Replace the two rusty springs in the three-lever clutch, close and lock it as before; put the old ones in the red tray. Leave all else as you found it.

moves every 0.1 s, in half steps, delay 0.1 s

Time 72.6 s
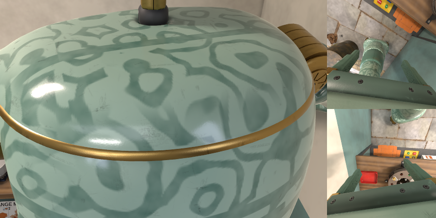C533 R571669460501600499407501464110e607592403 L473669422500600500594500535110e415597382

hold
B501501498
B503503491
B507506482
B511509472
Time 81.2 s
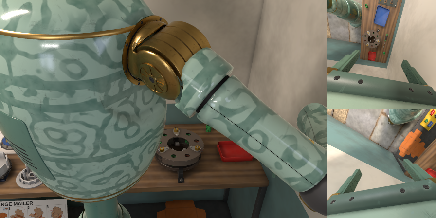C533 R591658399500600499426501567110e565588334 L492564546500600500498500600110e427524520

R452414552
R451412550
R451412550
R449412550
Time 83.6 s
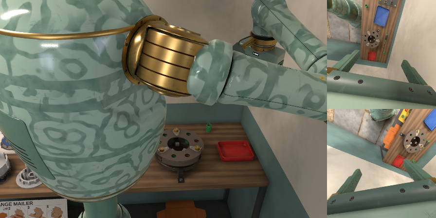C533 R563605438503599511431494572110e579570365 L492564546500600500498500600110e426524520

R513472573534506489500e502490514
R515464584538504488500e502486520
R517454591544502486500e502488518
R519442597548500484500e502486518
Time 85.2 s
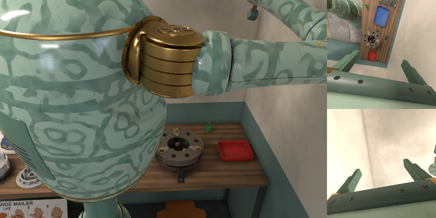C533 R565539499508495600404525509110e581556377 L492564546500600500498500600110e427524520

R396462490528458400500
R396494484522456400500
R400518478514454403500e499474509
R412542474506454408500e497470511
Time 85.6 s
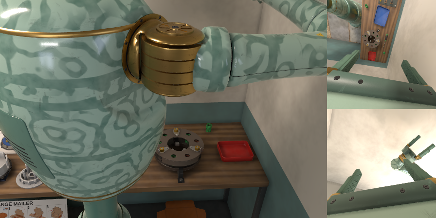C533 R545530498468482593442581495110e581552378 L492564546500600500498500600110e426524520

R432562472497456415500e497468509
R454572469489458422500e496468512
R474580464482462426500e494468515
R496582461476466428500e494466513
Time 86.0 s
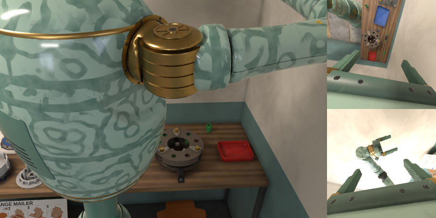C533 R530541492437512577503599487110e580545380 L492564546500600500498500600110e426524520

R518580458473470431500e492460509
R538576456471476436500e491462511
R552566454468482441500e491466511
R562554450466486446500e491468511
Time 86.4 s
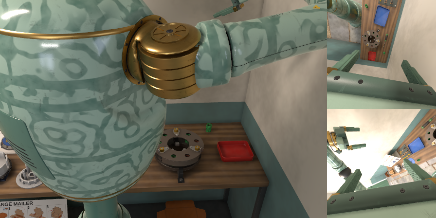C533 R533558484439556557553581477110e579538382 L492564546500600500498500600110e426524520

R565540449465490450500e490466509
R568530450464496455500e490468508
R568518450465500459500e490472508
R564508452467502464500e490474508
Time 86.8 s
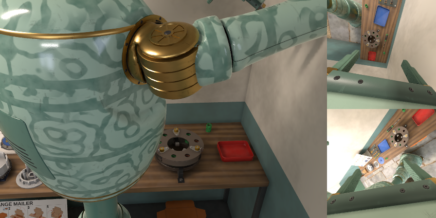C533 R549568472465588533581546465110e576531384 L492564546500600500498500600110e426524520

R558500454471504469500e491474505
R551494458474508473500e491476505
R544492460475508476500e491480505
R537488465479508480500e491480505
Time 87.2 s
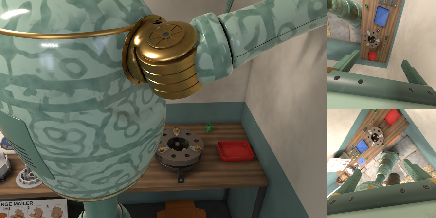C533 R560568464483597517587522456110e575527384 L492564546500600500498500600110e426524520

R531488471482508485500e493484504
R525488475486508488500e494488502
R518490479489508491500e496492501
R514490485491506492500e496492501
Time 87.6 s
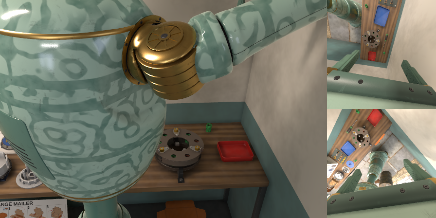C533 R568565458497600503586505449110e574523385 L492564546500600500498500600110e426524520

R507494489494504494500e498494501
R503498495
R499498498
hold
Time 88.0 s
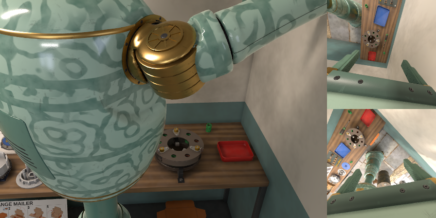C533 R569564456500600500585500447110e573522385 L492564546500600500498500600110e426524520

hold
R499500498
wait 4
R499500498 L499500498
R499506498e499506498 L499506498e500506500
R499514498e499514498 L500514500e499514498
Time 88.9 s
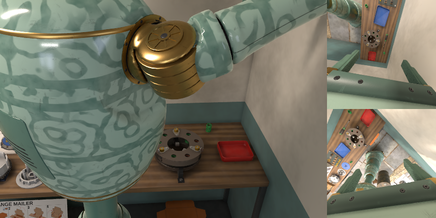C533 R569565456500600500585500447110e573523385 L492565546500600500498500600110e426524520

R499524498e499522498 L500524500e499522498
R497532499e499530498 L500532500e497528499
R497540499e500538500 L497540499e497536499
R500548500e500544500 L497548499e496542501
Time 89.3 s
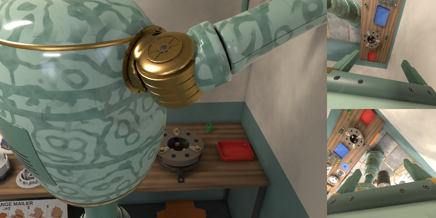C533 R569572456500600500585500447110e573529385 L492572546500600500498500600110e426530520

R500548500e502544499 L499550498e498544501
R499544498e502542499 L500544500e498540501
R499540498e500538500 L500540500e500538500
R500540500e500538500 L499538498e498538501
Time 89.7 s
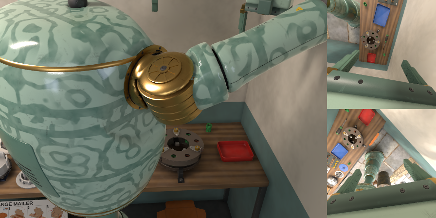C533 R569580456500600500585500447110e574536385 L492581546500600500498500600110e426537520

R498538501e500538500 L499538498e498538501
R497536499e500538500 L500536500e500536500
R499536498e500538500 L500536500e500536500
R499538498e500538500 L499538498e498538501
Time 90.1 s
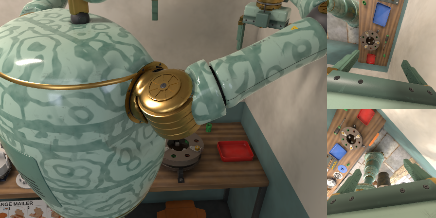C533 R569589456500600500585500447110e574544385 L493589546500600500498500600110e426545520

R499538498e500538500 L499538498e498538501
R499538498e500538500 L497538499e498538501
R500540500e500540500 L498540501e498540501
R498542501e501542502 L500542500e500540500
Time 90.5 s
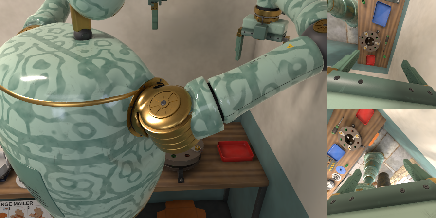C533 R569597456500600500585500447110e574552385 L492597546500600500498500600110e426553520

R498544501e503544501 L500544500e501542502
R499540498e502542499 L499540498e499542503
R499542498e502542499 L499542498e499542503
R499540498e502542499 L499540498e499540503
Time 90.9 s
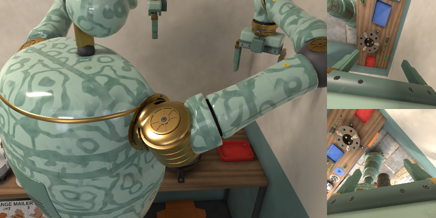C533 R569606456500600500585500447110e574561385 L493606546500600500498500600110e426562521

R500542500e503542501 L499542498e499540503
R500540500e503542501 L500540500e499540503
R500542500e503542501 L500542500e499542503
R499542498e503542501 L500542500e499542503
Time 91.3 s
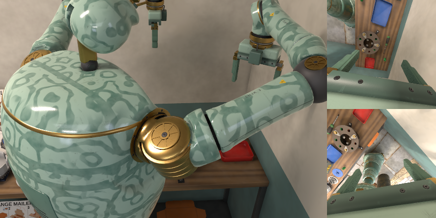C533 R569615456500600500585500447110e575570385 L493615546500600500498500600110e426570521

R499542498e504544501 L497542499e497544503
R499542498e504544501 L497542499e497544505
R500540500e504542501 L500540500e499542504
R500540500e504540501 L500540500e499540504
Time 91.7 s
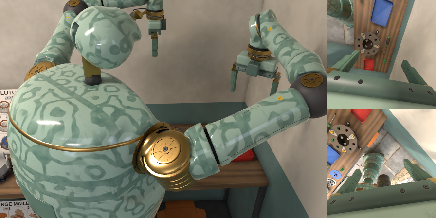C533 R569624456500600500585500447110e575579385 L492624546500600500498500600110e425579522

R499536498e504538501 L499536498e497536503
R499530498e502534499 L497530499e499534503
R497522499e501528502 L497522499e500528500
R497514499 L499512498
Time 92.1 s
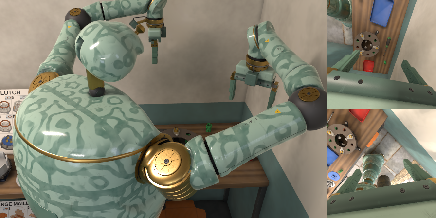C533 R569631456500600500585500447110e576587385 L492631546500600500498500600110e425587523

R497504499
hold
hold
hold
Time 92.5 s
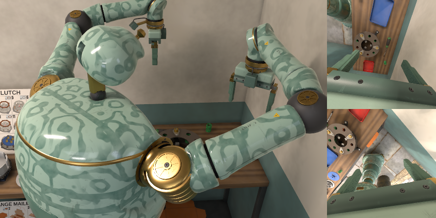C533 R569632456500600500585500447110e576589385 L492632546500600500498500600110e425589523

hold
L498502501
R499506498e500508500 L497506499e498508501
R500514500e503516501 L499516498e499516503
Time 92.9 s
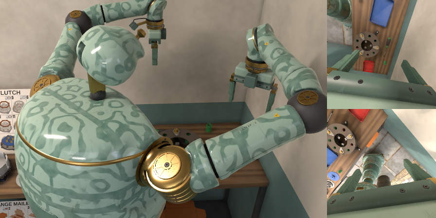C533 R569632456500600500585500447110e576589385 L492633546500600500498500600110e425589523

R500526500e504526501 L500526500e499524504
R500532500e504532501 L501532502e499532504
R500542500e507544502 L500542500e500542506
R500548500e509548501 L500548500e499548509
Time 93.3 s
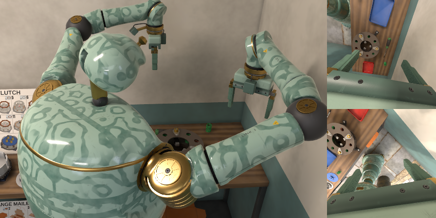C533 R569640456500600500585500447110e578596385 L492640546500600500498500600110e425596524

R500552500e509550501 L500552500e497548509
R500554500e511550501 L500554500e497550509
R500548500e509548503 L499548498e499546509
R500542500e509546503 L500542500e499544509
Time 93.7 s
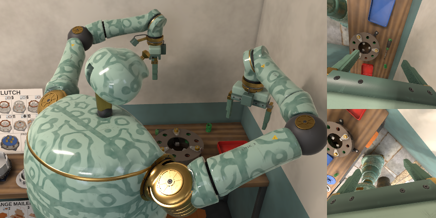C533 R569650456500600500585500447110e579604385 L493650546500600500498500600110e424604525

R499538498e508542504 L500538500e501542508
R499544498e509546503 L499544498e499546509
R500548500498500501500e509550503 L499548498e499548511
R500548500e510550505 L500548500e499550511
